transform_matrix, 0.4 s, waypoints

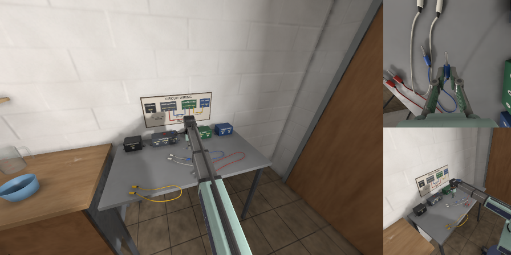R 792 -63 913, 0 1 -100, 96 -27 0, 12. Base. Camera 42 144 1520, 84 -25 -49, -29 -96 0
matrix: 0.268 0.964 -0.001 0.792 0.964 -0.268 0.008 -0.063 0.008 -0.003 -1.000 0.913; gripper: 0.012
base: 0.000 0.000 0.000

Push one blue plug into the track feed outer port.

matrix: 0.701 0.713 0.011 0.821 0.713 -0.701 0.005 -0.096 0.011 0.004 -1.000 0.913; gripper: 0.000
